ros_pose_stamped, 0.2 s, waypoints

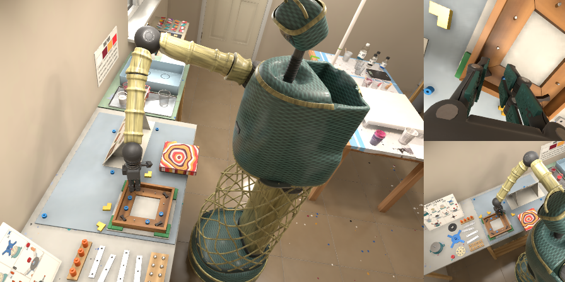R 639 9 892, -3 0 -100, 4 100 0, 29. Base. Camera 626 905 2067, -25 -69 -68, -97 19 16
pose: {position: {x: 0.6389, y: 0.0094, z: 0.8922}, orientation: {x: -0.020, y: -1.000, z: -0.001, w: 0.014}}
gripper: {position: 0.0288}
base: {forward: 0.0000, left: 0.0000, turn_left: 0.000}

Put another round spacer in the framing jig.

pose: {position: {x: 0.6255, y: -0.0441, z: 0.8922}, orientation: {x: 0.135, y: -0.991, z: 0.002, w: 0.026}}
base: {forward: 0.0000, left: 0.0000, turn_left: 0.001}
